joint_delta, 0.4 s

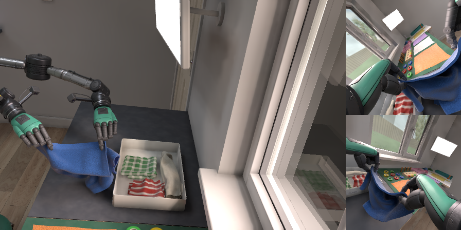R joints 129 33 -121 131 48 -105 153, 504 -145 177, 53 -8 -84, 53 -74 40, 0, tips 15 40 123, 19 55 124, 7 45 63, -10 43 56, -22 42 51. L joints 97 9 -82 48 127 -46 -58, 672 -113 179, 16 -39 -91, -19 89 -41, 0, tips 9 -39 123, 17 -53 124, 7 -45 63, -10 -43 56, -22 -42 51. Torso joints 185. Base. Camera 797 -1095 808, 9 89 -44, 99 -4 13

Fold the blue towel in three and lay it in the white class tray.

R548551537511530534433501t502519492i501484493m500500500r500500500l500500500 L555509479517472487589500t508479492i504519491m500500501r500500500l501501501 T501 B500500500
